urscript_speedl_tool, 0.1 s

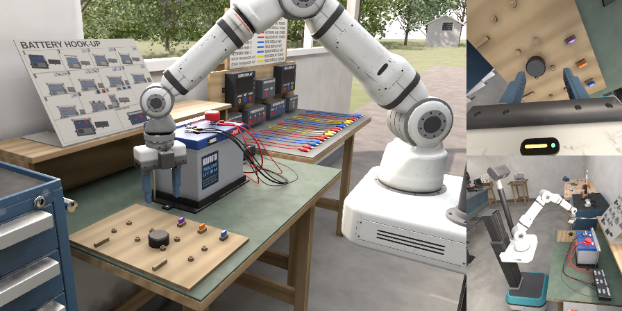R -164 366 869, 0 100 0, 85 0 53, 60. Base. Camera 487, 0 30 96, 100 -1 0

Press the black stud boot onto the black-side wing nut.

speedl(in_tool([-0.045, -0.050, 0.147, 0.00, 0.00, 0.00]), a=5)
rq_move(116)
set_base([0.000, 0.000, 0.00])
